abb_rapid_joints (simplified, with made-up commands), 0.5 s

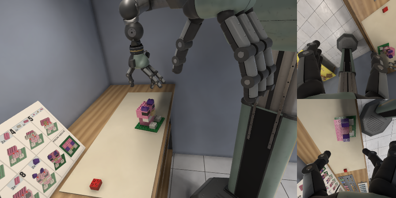R joints 82 96 -91 139 -84 -6 15, 286 -409 255, 0 0 -100, -47 88 0, 84, tips 0 -52 145, 23 102 130, 0 50 147, -23 102 130. L joints 132 19 -111 114 -68 34 -86, 440 51 453, 0 0 -100, 0 -100 0, 126, tips 0 76 145, 23 -74 147, 0 -74 147, -23 -74 147. Torso joints 885. Base. Camera 673 204 555, -50 -73 -46, -79 60 -11
T_ROB_R: MoveAbsJ [82.2,95.8,-90.9,139.3,-83.7,-6.2,14.9], v10, fine, tool0;
T_ROB_R: g_MoveTo 84.3;
T_ROB_R: Set_thumb [0.0,-51.9,145.0];
T_ROB_R: Set_index [23.0,101.6,129.7];
T_ROB_R: Set_middle [0.0,50.1,146.9];
T_ROB_R: Set_ring [-23.0,101.5,129.8];
T_ROB_L: MoveAbsJ [132.2,19.0,-110.6,113.6,-68.4,34.1,-86.1], v10, fine, tool0;
T_ROB_L: g_MoveTo 126.1;
T_ROB_L: Set_thumb [0.0,75.7,144.9];
T_ROB_L: Set_index [23.0,-74.0,146.6];
T_ROB_L: Set_middle [0.0,-74.0,146.6];
T_ROB_L: Set_ring [-23.0,-74.0,146.6];
Set_torso [885.3];
Set_base [0.0,0.0,0.0];

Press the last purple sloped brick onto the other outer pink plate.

T_ROB_R: MoveAbsJ [70.6,95.7,-77.8,139.9,-84.1,-4.2,15.7], v150, fine, tool0;
T_ROB_R: g_MoveTo 126.1;
T_ROB_R: Set_thumb [0.0,-74.7,145.2];
T_ROB_R: Set_index [23.0,101.6,129.6];
T_ROB_R: Set_middle [0.0,72.0,147.0];
T_ROB_R: Set_ring [-23.0,102.0,129.4];
T_ROB_L: MoveAbsJ [132.2,19.0,-110.6,113.7,-68.3,34.0,-86.0], v10, fine, tool0;
